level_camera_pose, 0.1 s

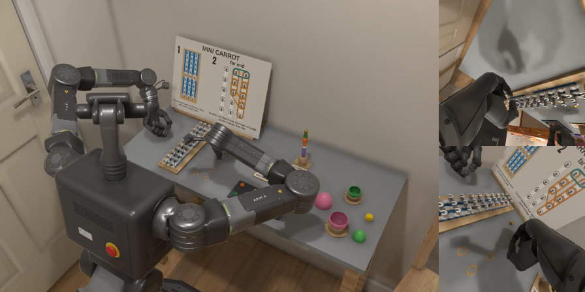R -58 1086 1104, 0 100 4, 6 -4 100, 0, tips 18 43 107, 19 53 108, 6 44 69, -10 41 62, -21 40 56. L -249 1071 1223, 65 28 -71, 51 -85 13, 1, tips 18 -35 106, 18 -59 108, 6 -43 74, -10 -40 66, -22 -39 59. Base. Camera 1132, -4 69 73, 100 5 0
R485772526500600504506496600000t500500500i500500500m500500500r500500500l500500500 L438768556565528429551415513001t500500500i500500500m500500500r500500500l500500500 B500500500

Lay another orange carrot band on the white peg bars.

R485772527t500503499i500497499m500500501l500501500 Li500500499m500499499l501500500
